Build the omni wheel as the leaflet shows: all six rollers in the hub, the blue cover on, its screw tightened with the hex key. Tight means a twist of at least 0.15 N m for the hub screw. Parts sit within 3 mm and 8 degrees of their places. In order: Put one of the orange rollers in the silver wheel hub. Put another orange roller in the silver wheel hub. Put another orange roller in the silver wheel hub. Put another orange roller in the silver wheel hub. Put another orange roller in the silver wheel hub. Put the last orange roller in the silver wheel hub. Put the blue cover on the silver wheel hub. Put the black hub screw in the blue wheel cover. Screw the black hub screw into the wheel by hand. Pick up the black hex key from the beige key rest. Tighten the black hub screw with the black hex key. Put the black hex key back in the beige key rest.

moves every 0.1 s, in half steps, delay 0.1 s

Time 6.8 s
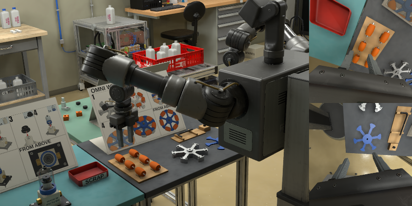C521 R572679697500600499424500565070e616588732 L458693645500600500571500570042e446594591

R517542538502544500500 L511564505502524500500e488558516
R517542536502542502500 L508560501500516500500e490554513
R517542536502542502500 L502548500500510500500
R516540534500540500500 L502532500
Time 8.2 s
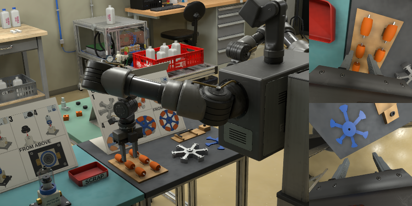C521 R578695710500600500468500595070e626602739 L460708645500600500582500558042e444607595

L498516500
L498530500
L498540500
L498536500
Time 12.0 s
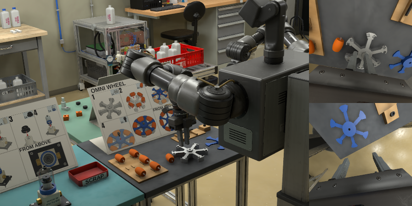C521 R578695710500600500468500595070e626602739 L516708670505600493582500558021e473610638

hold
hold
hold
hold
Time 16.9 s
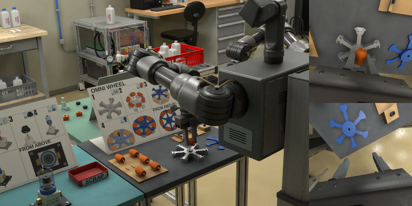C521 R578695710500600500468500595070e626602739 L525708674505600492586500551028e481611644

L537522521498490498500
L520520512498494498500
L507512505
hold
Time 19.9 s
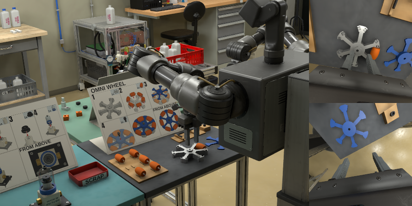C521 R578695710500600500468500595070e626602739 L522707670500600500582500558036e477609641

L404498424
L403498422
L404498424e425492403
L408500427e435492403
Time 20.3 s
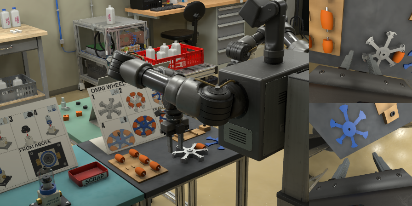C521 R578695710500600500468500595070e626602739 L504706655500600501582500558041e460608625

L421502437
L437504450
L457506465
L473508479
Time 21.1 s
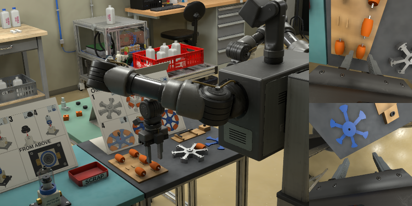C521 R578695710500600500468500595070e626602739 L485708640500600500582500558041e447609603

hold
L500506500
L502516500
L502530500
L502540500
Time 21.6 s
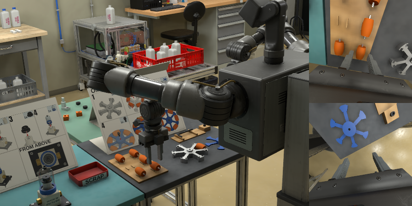C521 R578695710500600500468500595070e626602739 L485710640499600500582500558041e447610604

L500538500
L500528498
L500514500500500500500
hold
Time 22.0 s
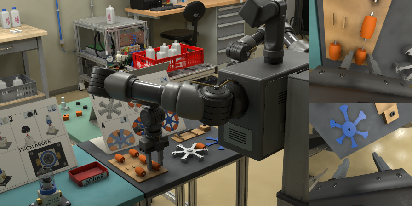C521 R578695710500600500468500595070e626602739 L485716640500600500582500558041e447615605

hold
L500500498500500500480
hold
hold
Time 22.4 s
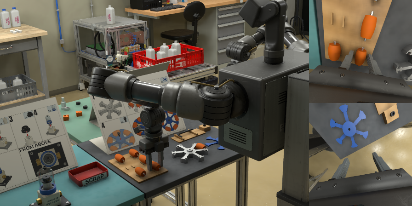C521 R578695710500600500468500595070e626602739 L485716640500600500582500558038e447616605

hold
L500496500
L500486500
L502474502500502500492
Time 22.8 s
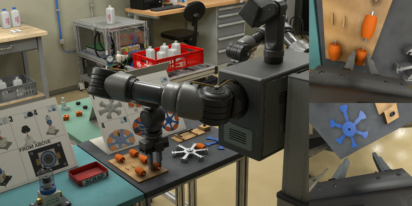C521 R578695710500600500468500595070e626602739 L485716640500600500582500558028e446616605

L508460503500506500500
L517454508498510500500e512458513
L532466514498516498500e520466528
L545482520496524499500
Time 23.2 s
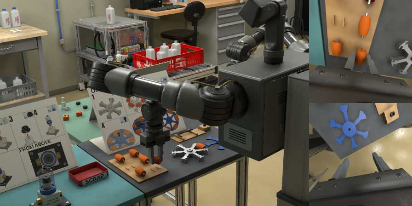C521 R578694710500600500468500595070e626602739 L487709641500600500584501554028e447610605

L558496527496532499500
L565498532496540501500
L571500531496542501500
L575500533496542499500
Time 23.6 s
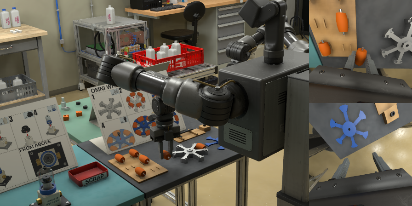C521 R578695710500600500468500595070e626602739 L498708646500600497594501534028e454608616

L575500533494542499500
L573500533494542499500
L573500533496544499500e569494568
L575500533496544499500
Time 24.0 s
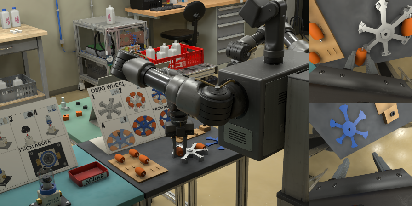C521 R578695710500600500468500595070e626602739 L512708652499600493600502506028e465608630

L573498533496542499500
L573498533496542501500
L567500532496540501500
L562502528496536499500
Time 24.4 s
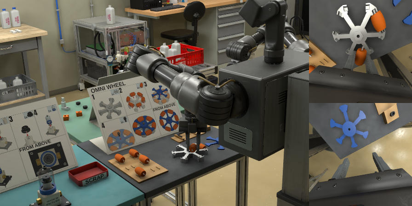C521 R578695710500600500468500595070e626602739 L526708659497600491597501478028e479607642

L551508524496530499500
L538516517498522498500
L523520509500514500500
L511520505500508500500
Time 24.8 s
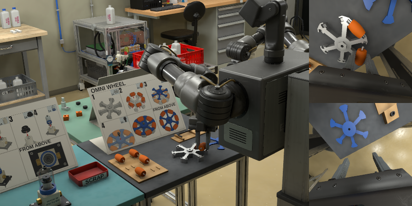C521 R578695710500600500468500595070e626602739 L535710663495599489592500460028e490609649

L504512501
hold
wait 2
L500500500
hold
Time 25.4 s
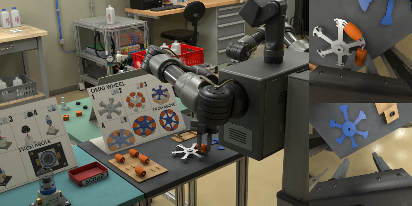C521 R578695710500600500468500595070e626602739 L536712664495599489591500458028e492611650

hold
L500504500
L500508502
L501512504
L501512504502500500500
L501516504513500494500
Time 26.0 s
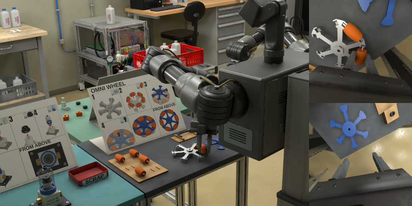C521 R578695710500600500468500595070e626602739 L536713664495599489591500458028e492612650

L502518502523500491500
L500518500519500492500
L500516498509500495515
L500510500502500498508
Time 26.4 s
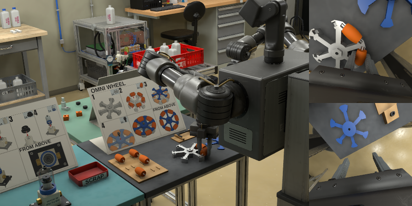C521 R578695710500600500468500595070e626602739 L536717664499600499591500458028e488615649

hold
hold
hold
hold
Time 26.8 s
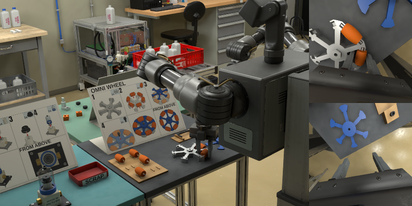C521 R578695710500600500468500595070e626602739 L536718665500600500591500458036e487616648

L500498500
L500488500
L498474500500498500500
L494454499500496500500
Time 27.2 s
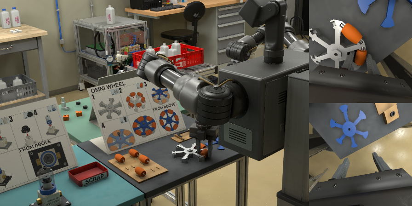C521 R578695710500600500468500595070e626602739 L536717664500600500591500458036e487616648

L488444498500494500500
L473454495500488500500e479456478
L459472493500480500500
L440488491500472500500
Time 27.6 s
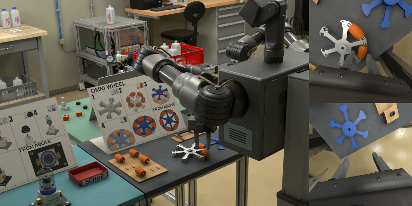C521 R578695710500600500468500595070e626602739 L534708664500600500592500462036e484608646

L426494489500466500500
L416500487498460500500
L412500487498458500500
L412500487500456500500
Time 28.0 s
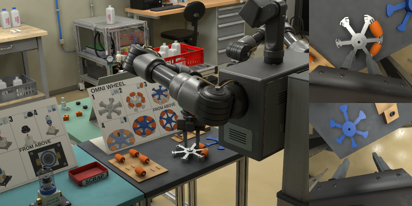C521 R578695710500600500468500595070e626603739 L521706662500600500598500482036e474607638

L412498487500458500505
L412498487500458500500
L412498487500458500500
L412500487500456502500e457498445
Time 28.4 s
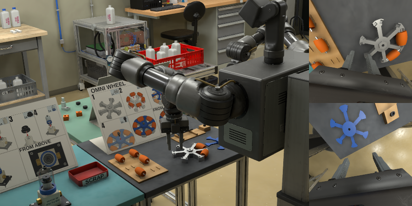C521 R578695710500600500468500595070e626603739 L504706660500600500599500510040e462607627

L412500487500456502500e458496443
L414498487500458500500e465496446
L416498489500462500500
L428500491500466500500
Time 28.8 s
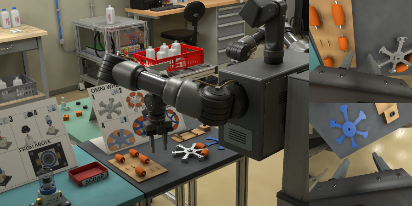C521 R578695710500600500468500595070e626603739 L487706657500600500592500538041e454607616

L442504491500472502500
L461508493500480502500
L475508497500488500500
L488506500
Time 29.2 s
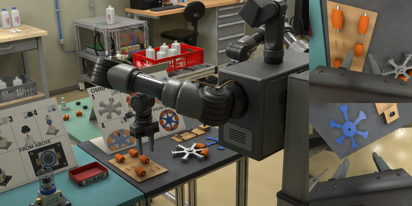C521 R578695710500600500468500595070e626602739 L475707656500600500583500555041e450608609

hold
hold
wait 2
L502506500
L502516500
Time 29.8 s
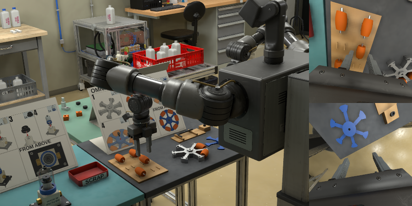C521 R578695710500600500468500595070e626602739 L474708656500600500582500557041e449609608

L500532498
L500540498
L500538498
L500528500500500502500
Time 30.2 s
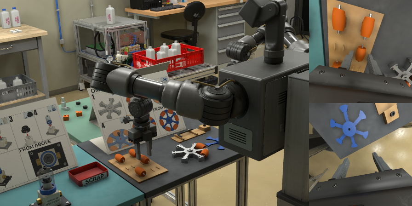C521 R578695710500600500468500595070e626602739 L474713655500600500582500557041e449613609

L500514500
hold
hold
L500500500500500500480
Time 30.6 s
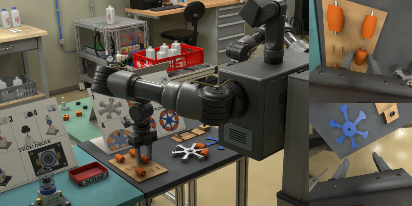C521 R578695710500600500468500595070e626602739 L474716655500600500582500557041e449615610

L500500500
hold
hold
hold
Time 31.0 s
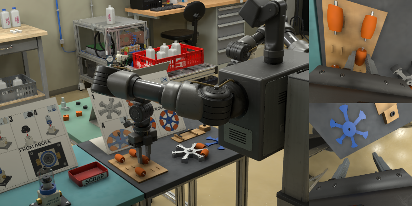C521 R578695710500600500468500595070e626602739 L474716656500600500582500557029e449615610

hold
L500498500500500500492
L502486500
L502474502
L509460505500496500500
L515454508500490498500
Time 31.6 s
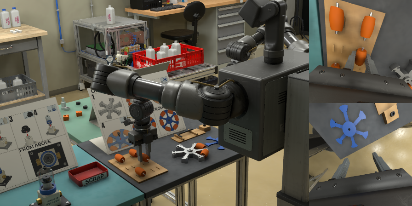C521 R578695710500600500468500595070e626602739 L474713656500600500582500557028e449614610

L528464517498482498500
L540482525498474496500
L553496536498466496500e526500545
L560500541498460496500e531504551
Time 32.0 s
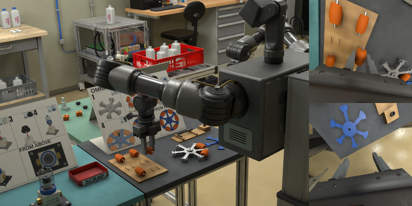C521 R578695710500600500468500595070e626602739 L480708659501600499574500568028e451610612

L564500542497458494500e530508549
L566500542499458494500
L566498544499458494500
L566500544499458496500
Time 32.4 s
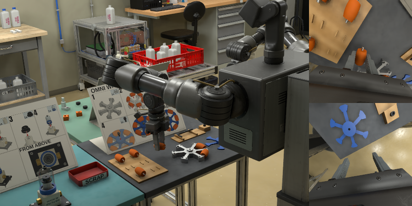C521 R578695710500600500468500595070e626603739 L492708667505600499552499585028e457612622

L566500544498458496500
L568500542497458494500
L568498544497456494500
L566500544499456494500
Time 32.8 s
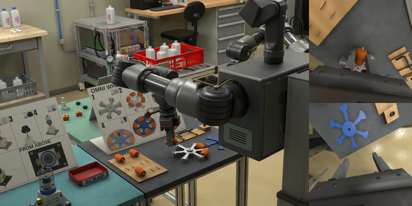C521 R578695710500600500468500595070e626602739 L505708676508600499526499597028e464615631

L562500541499460496500
L555502537499464496500
L546508530499470496500e534514528
L535516524500476498500e527514523
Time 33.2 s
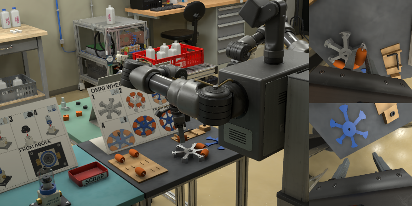C521 R578695710500600500468500595070e626602739 L516708683511599500500500600028e471619638

L522520513500486498500
L511518507500492500500
L504514501
hold
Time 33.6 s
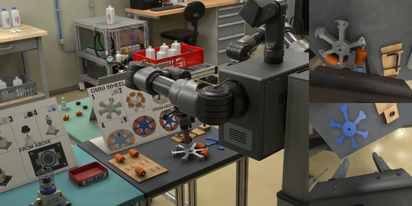C521 R578695710500600500468500595070e626602739 L520712686512599501491500600028e475622641

hold
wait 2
L500504500500498500500
L500508500
L498512500
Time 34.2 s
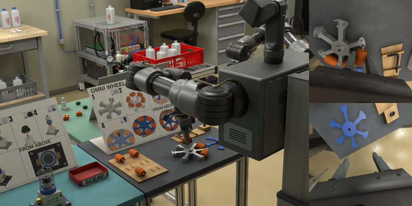C521 R578695710500600500468500595070e626602739 L520712686512599501490500599028e476622642

L496512501500500502500
L496516499500500512500
L498518498497500523500
L500518500497500523500
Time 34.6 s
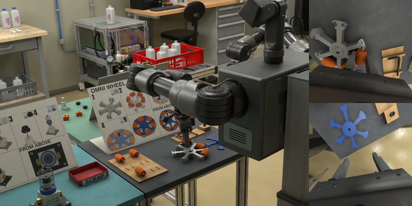C521 R578695710500600500468500595070e626602739 L520715686508600501490500599028e477624642

L500514500500500512515
L500510500500500502508
hold
hold
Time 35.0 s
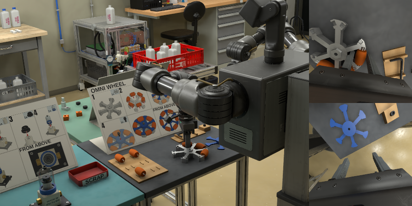C521 R578695710500600500468500595070e626602739 L520718686500600500490500599036e482624646

L502498500
L502486500
L500472500e502466500
L494454499500502500500e499440496
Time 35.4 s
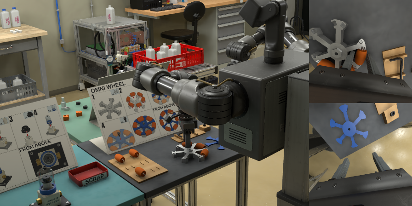C521 R578695710500600500468500595070e626602739 L520716686500600500490500599036e482624646

L487444496500506500500
L475452491500512500500
L462472489500520500500
L444488485500530500500
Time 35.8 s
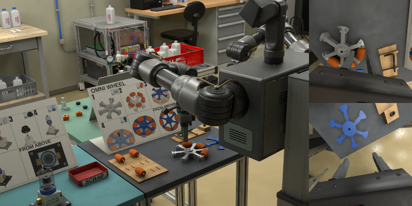C521 R578695710500600500468500595070e626603739 L517707685500600500495500600036e480614644

L433496482500536500500
L425500479500540500500
L421500478500542500500
L419498478500544500500
